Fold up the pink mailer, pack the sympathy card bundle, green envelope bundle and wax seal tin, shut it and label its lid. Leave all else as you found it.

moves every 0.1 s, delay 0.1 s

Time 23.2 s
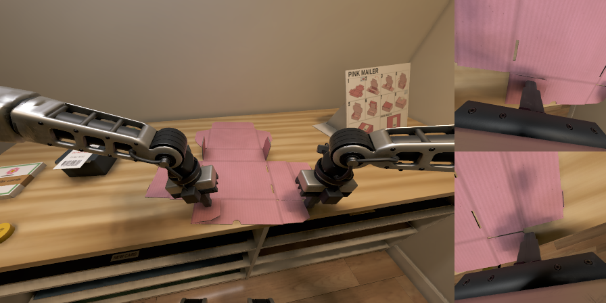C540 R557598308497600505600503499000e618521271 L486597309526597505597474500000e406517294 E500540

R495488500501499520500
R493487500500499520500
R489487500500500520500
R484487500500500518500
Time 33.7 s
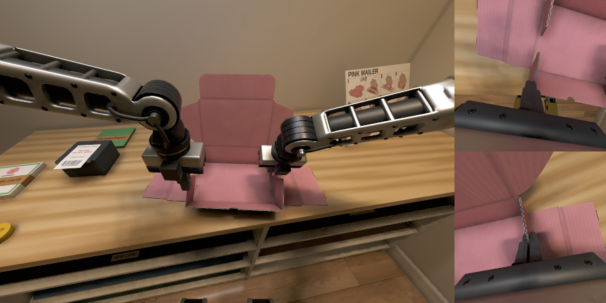C540 R535591336501590543600500497002e596511291 L474578310500600506600500496000e407504290 E500540

R500505499503500500500 L500517527
R500507498507500500500 L500518520
R500508498509500499500 L500514510
R500508498508500499500e498504503
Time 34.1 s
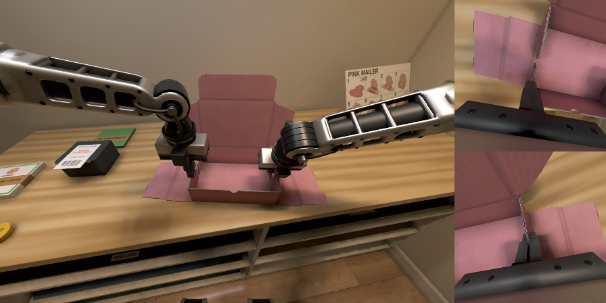C540 R535592335502587550600500497002e597512291 L475582323500600506600500496000e410508293 E500540

R500508498508500499500 L499509499
R500510497510500500500
R500511496507500500500
hold
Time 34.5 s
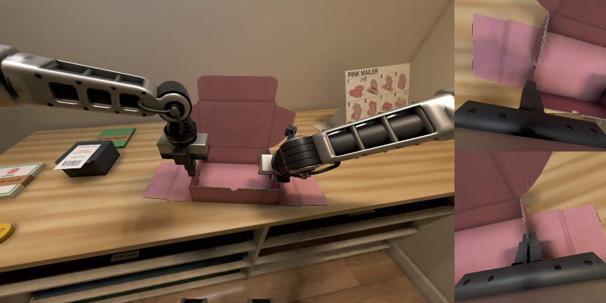C540 R535592336502580560600500496002e596514291 L475582323501600506600500496000e410508294 E500540

hold
L489493500501499497500
L476481502504499493500
L464484508508498489500
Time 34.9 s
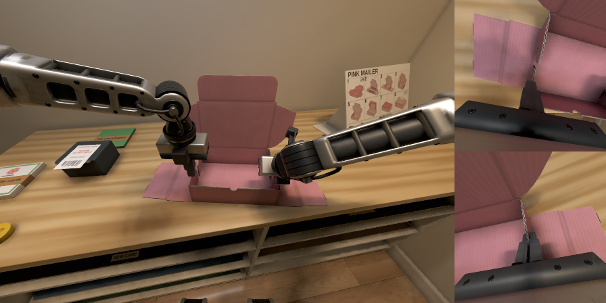C540 R535592336502579561600500497002e596514291 L473581323502600506600499496000e408508292 E500540

L456501512509498486500e446517458
L452512518510498485500e450524455
L454515522511497484500
L456516524510497484500
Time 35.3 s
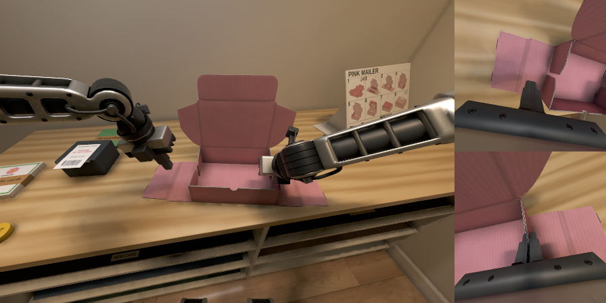C540 R535591336502579561600500496002e597513291 L455579328521596520598479498000e387514275 E500540

L455517524510498485500
L455516525510498487500
L458515523508498489500
L473510515505498493500
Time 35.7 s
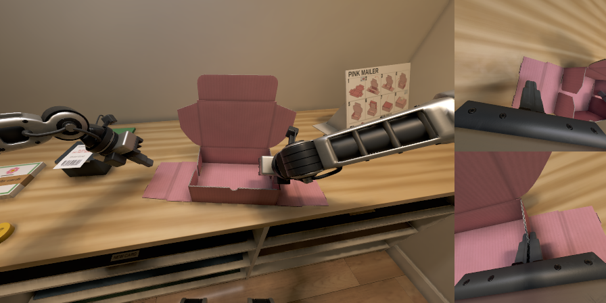C540 R535591336502579561600500496002e597513291 L436586338540585535591458496000e376526260 E500540

L490504506
hold
hold
hold
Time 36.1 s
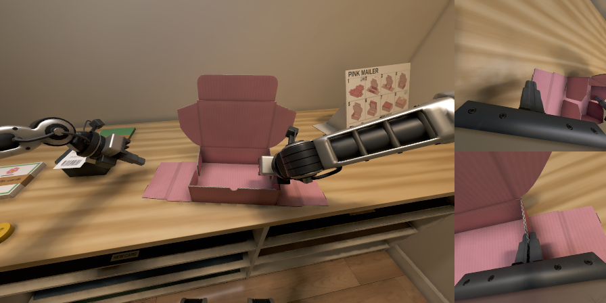C540 R535591336502579561600500496002e596513291 L429589342545580539588453496000e374528257 E500540

hold
hold
L501501500
hold
hold
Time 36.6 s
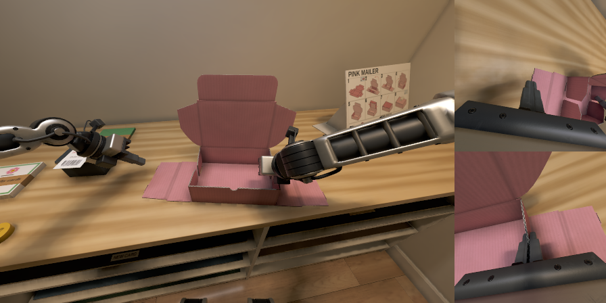C540 R535591336502579561600500496002e597513291 L429589342545580539588453496000e374528257 E500540

hold
R501512496500500505500 L501508500
R502512496500500509500 L502515499
R502512496500500508500 L502518498
L503516498
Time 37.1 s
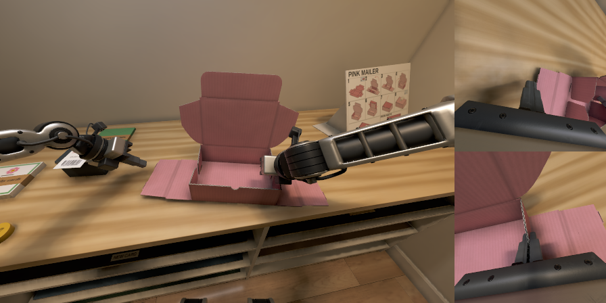C540 R536591336496579562600507497002e601515288 L430593341545581539588453496000e375529258 E500540

L511509498
L520498499e503494507
Re502510502 L521485500500500497500e503492504
L516477500499500494520
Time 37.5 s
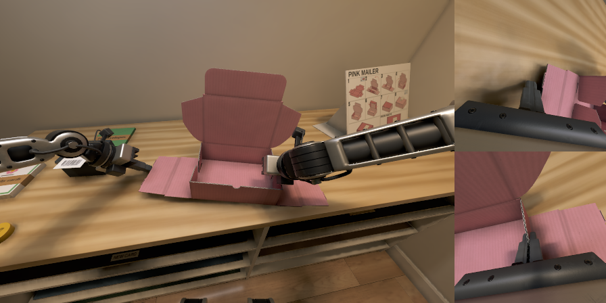C540 R536591336496579562600508497002e601515288 L434595340545580539588453496000e375529260 E500540

R499512496499500499500 L517476499496502490500
R499512496499499498500 L522480498493505487540
R498512497499499500500 L523486500492506486527
L524489500493506485526
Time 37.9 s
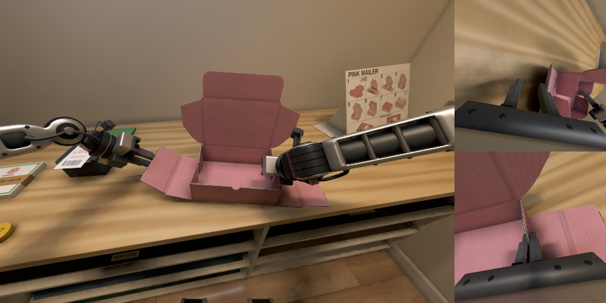C540 R536592335498579562600505497002e600516289 L442585340558575532580440497046e376528262 E500540

L529494500495504484500
L535501499497502483500
L535503500499501485500
L534504499499501490500
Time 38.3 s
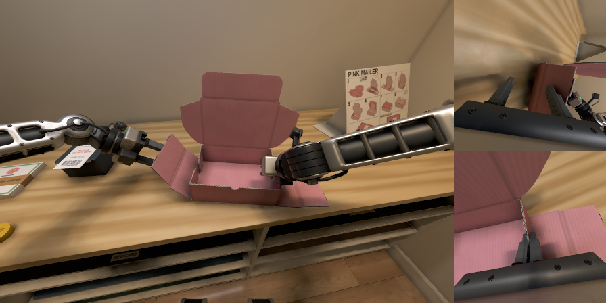C540 R536592335499579562600505496002e600516289 L454583340576560525563422497066e378533266 E500540

R498512497499500500500 L532502499500500499500
R498512497499499499500 L529499499500500507506
R498512497499499498500 L527495499501499513500e514471520
R498512498499499497500 L525493500502498516500e519460522
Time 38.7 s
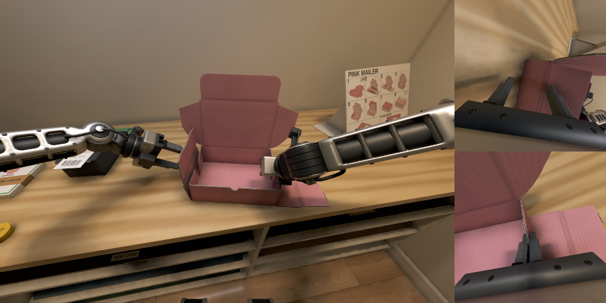C540 R536592335500579562600503496002e599515290 L466583339576560524562422497072e381531271 E500540

L524493500504497517500e524455522
L524495500505497516500e526459520
L515498500504497510500e519473512
hold
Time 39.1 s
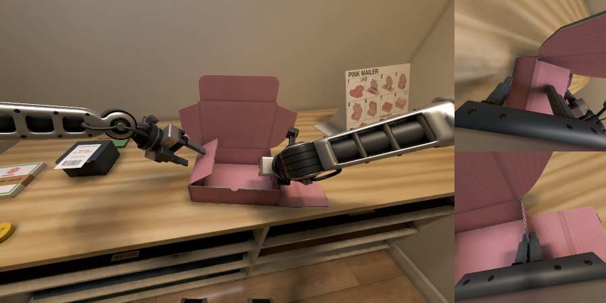C540 R536592335503579562600499496002e597515291 L476580339559574531579438496071e390514280 E500540

L500502501
hold
L501502501500500501500
L504503501502500505500e507495505
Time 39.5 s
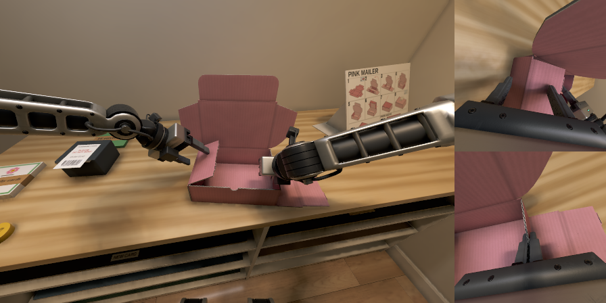C540 R536591335503579562600500496002e597515291 L477580339557575533580441497072e392511281 E500540

L507504502504499508500e512493509
L509505502504498510500e514494511
L509505501504498511496e515496512
L506508501504498510500e514497511
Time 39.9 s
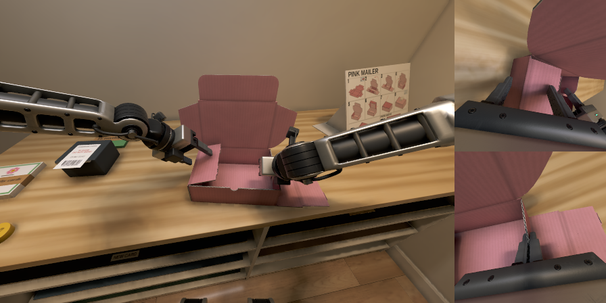C540 R536591335503579562600500496002e597515291 L479581339549579537586449495072e396509284 E500540

L502511502504498509495e513498510
L500512501504498510500
L499513501504499511495
L496515501503500513500e514503511
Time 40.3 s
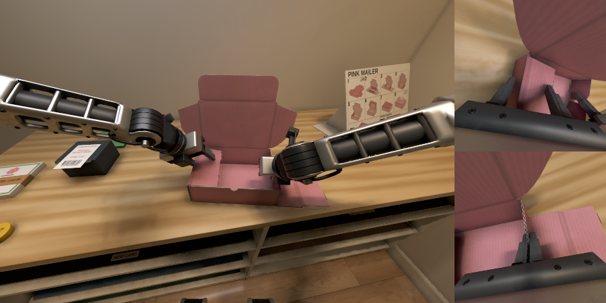C540 R536592335503579562600500496002e597515291 L481585339534583545593464495058e403508289 E500540

L493518501501500516494e516506513
L494515501499500518500e520500513
L497511500498500517494e527495513
L498509500497500516500
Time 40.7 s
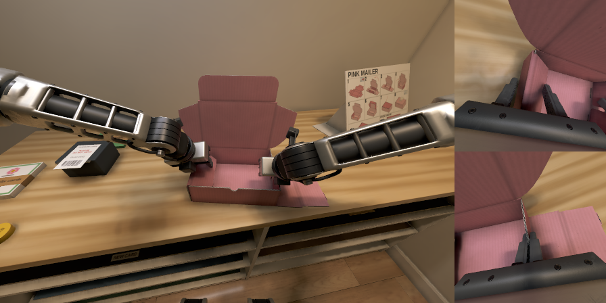C540 R536592335503579562600500496002e597515291 L479590339515588546599486494046e412508294 E500540

L496509501497500516494
L494506501498500514500
L492503501499500511494
L492502501500500508500
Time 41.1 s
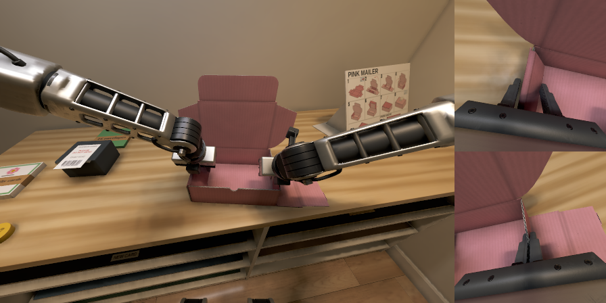C540 R535592335503579562600500496002e597515291 L477593339498590543600505495041e419507297 E500540

L493501502501500506494
L494501502505500505500e501501501
L494501502509501505494e499507502
L496502502507500504500e498506502
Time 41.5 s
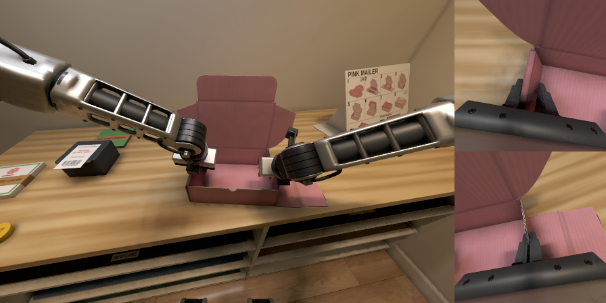C540 R535592335502579562600500497002e597515291 L476593339491588546599513494031e422506298 E500540

L496503502503499503494
hold
L498503502500499502494
hold
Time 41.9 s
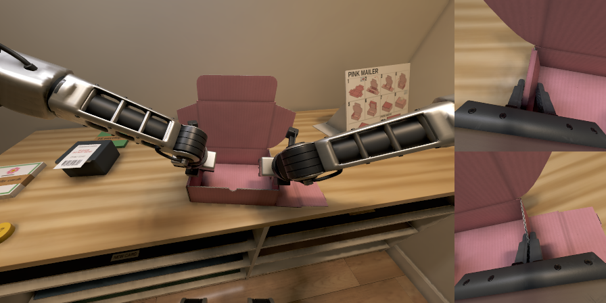C540 R535592335501578562600500497002e597515291 L475592339490585551599515494025e421508298 E500540

L499503502500500502494
hold
L500503502500500502494
hold
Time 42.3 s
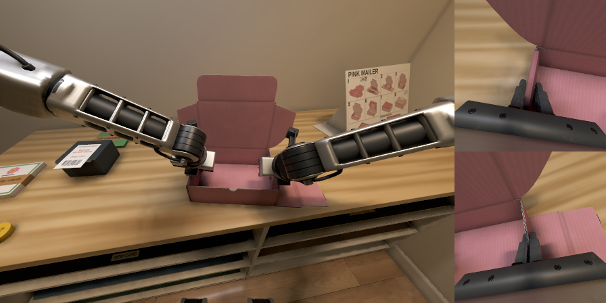C540 R535591335502578562600500497002e598515291 L475592339490585551599515494019e421508298 E500540

L502504501500500501494
hold
hold
L500511500500500502509
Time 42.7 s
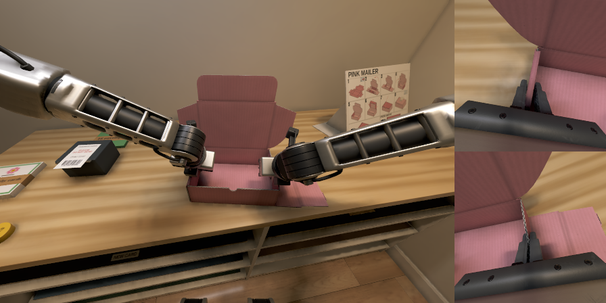C540 R535591335502578562600500497002e598515291 L474592339490585551599515495016e420508298 E500540

L498517499500499503500
L498520499499499503509
L498521499
L499521500500500501509
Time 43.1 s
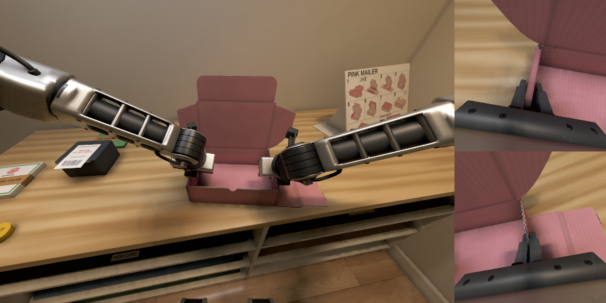C540 R535592336502578562600500497002e597515292 L474595339489586550599516495019e421509299 E500540

L499520500
L499519501
L499519502
hold
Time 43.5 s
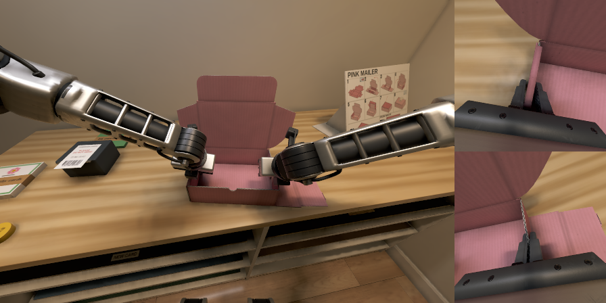C540 R535592336502578562600500497002e597515292 L474596339488587547599516495019e421510299 E500540

L499518502505500501510
L499519502
hold
hold
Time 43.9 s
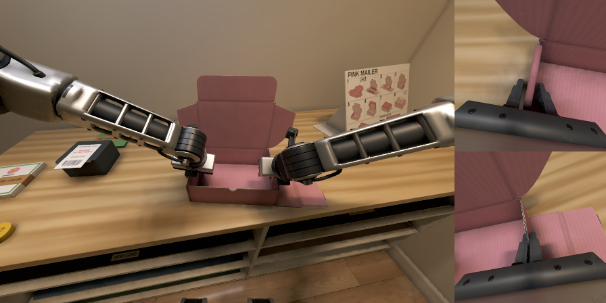C540 R535592336502578562600500497002e597515292 L474596339488588546599516494029e421510299 E500540

hold
L498518503507500501497
L498518503507500501496
L498518503
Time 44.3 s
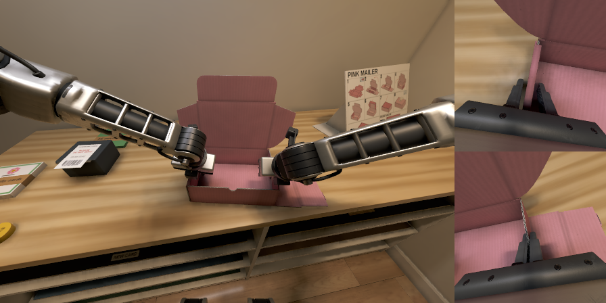C540 R535592336501578562600500497002e597515292 L474596338489588546598516493025e421510299 E500540

L498518503507499501497
hold
hold
R501512498498501500528 L499513503506499498500
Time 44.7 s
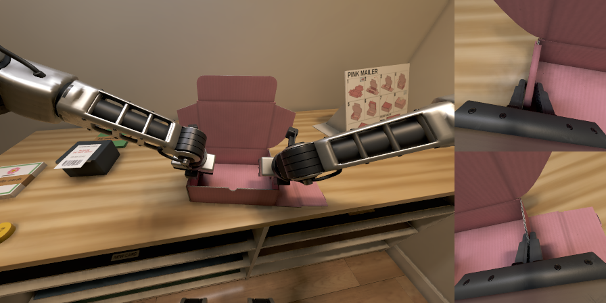C540 R535592336501578562600500497002e597515292 L474596338489588546598516493022e421510299 E500540

R501511498 L500509504506499494500
R501503501 L499504504507499493500
R501496501 L499500505507499493500
R500482499 L500497504505499492500
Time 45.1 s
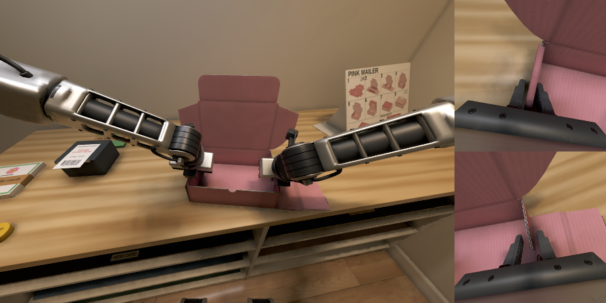C540 R535593334502580560600500497030e597515291 L475595338495588547599509494022e417510298 E500540

R499469497e503481492 L500494504504500492500e487499494
R499464497e503477490 L501495502503501494500
R502467497500500501470 L502498501502501497486
R519481500498499506500
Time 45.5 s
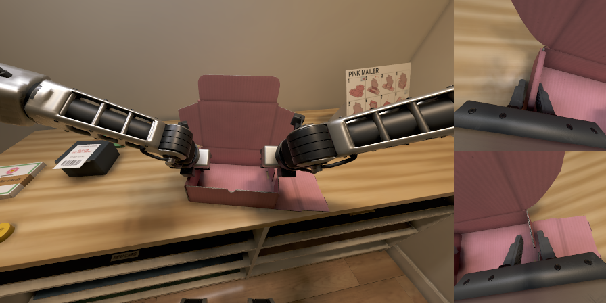C540 R535580333502580561600500497030e599509288 L475593339503587549600500495017e413510295 E500540

R536494503495498511500 L500501500501500500497
R545501505494497514500
R544502506494497515500
R544506507494497514500 L499501502501498500500
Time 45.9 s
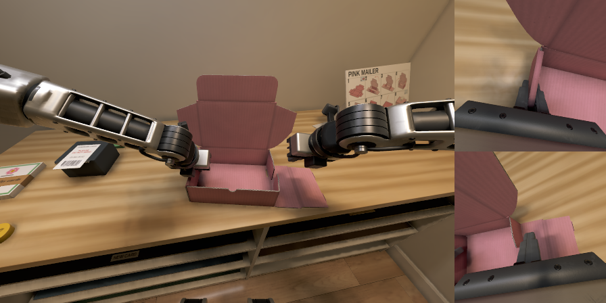C540 R550577334486583555599517499000e615513272 L475593339503587550600500494009e412510295 E500540

R544511508494497514500 L499501504500497500500
R542517509493497514500 L499501506501496500500
R539521510494497514500 L499501506501496500500
R538523511495498511500
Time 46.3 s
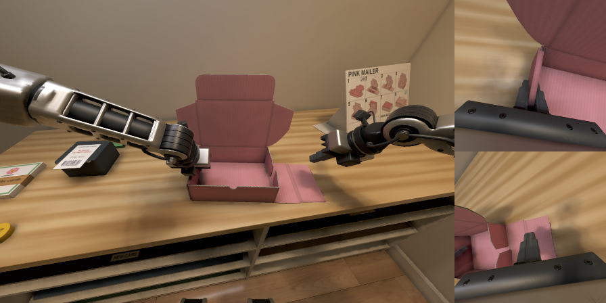C540 R568582338466583545593538500000e626523255 L474593340501587550600500499009e413510296 E500540

R537522511496498508500
R523514507498499504500
hold
hold
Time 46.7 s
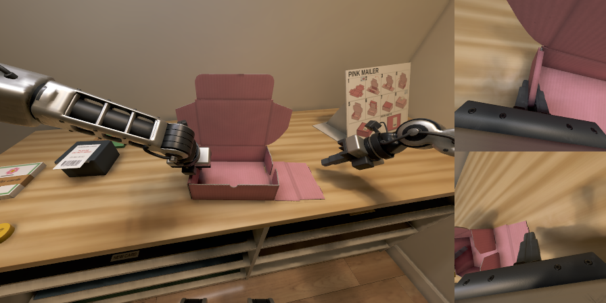C540 R580589342457580541588547500000e627527253 L474593341500587550600500500009e413511296 E500540

hold
hold
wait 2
R499501499
hold
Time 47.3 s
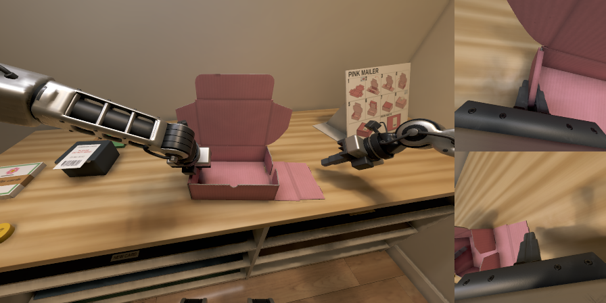C540 R580589341458581541588547500000e627527253 L474593341500587550600500500009e414511296 E500540

hold
hold
R500508499 L499501501500499495500
R499515497500501501500 L498501501500499491500
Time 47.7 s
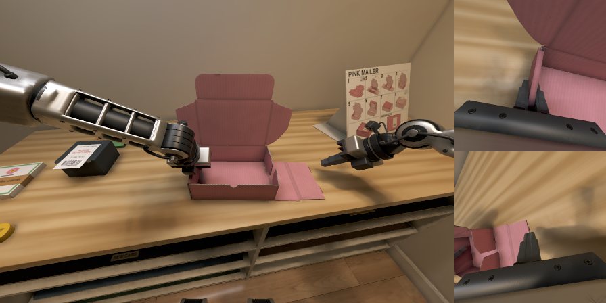C540 R580590341458581541588547500000e627527253 L474593341501587550600499500009e413511296 E500540

R498518497 L498501500500500493500
R497515497500501500500
R489508498
R480498499
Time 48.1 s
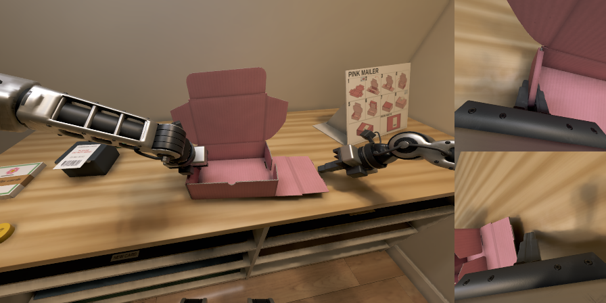C540 R579596340458580542588547499000e627529253 L474593341508586550600491500009e409512294 E500540

R480485500500500503500
R484476501500500506520
R484476500497498510500 L501501501500500501500
R479480500494495513540 L504501500500500502500
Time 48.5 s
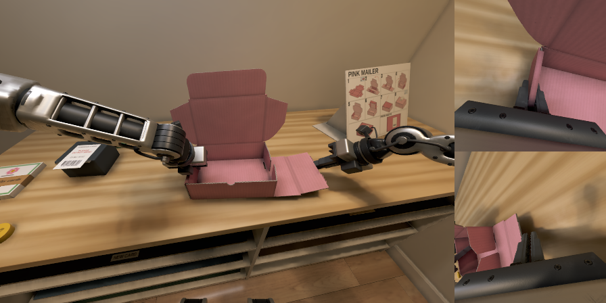C540 R571588340451577541584554498019e626528254 L473593341506586550600493501009e409512294 E500540

R479485501493494514527
R476488501494494515520
R471494501496496517500
R465501501498497518500
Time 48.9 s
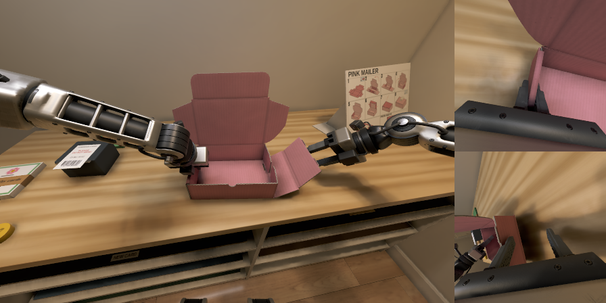C540 R562583340435569531573569499065e625528258 L473593341503586550600496501009e411512295 E500540

R465503501500499515500 L502501501
R465503501500500510500e495504513
R467501501500500501500e492495515 L502501501500501500500
R471500500500500493506e490485518 L502501501500501502500
